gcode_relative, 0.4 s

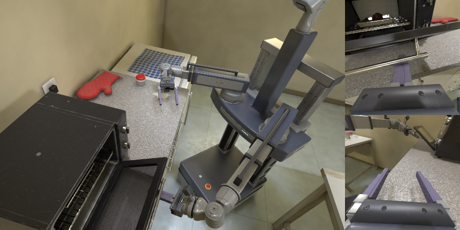R 467 -236 979, 38 87 -29, 92 -40 0, 80. L 781 171 982, 52 -81 -29, -84 -54 0, 0. Camera 965 469 1722, -44 -57 -69, -85 52 11

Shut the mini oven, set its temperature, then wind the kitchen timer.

T1 G91 G1 X0.7 Y1.7 Z0.2 A0.0 B0.0 C0.1 S80.0
T2 G91 G1 X40.3 Y-38.1 Z66.7 A-13.8 B-8.8 C1.1 S0.3
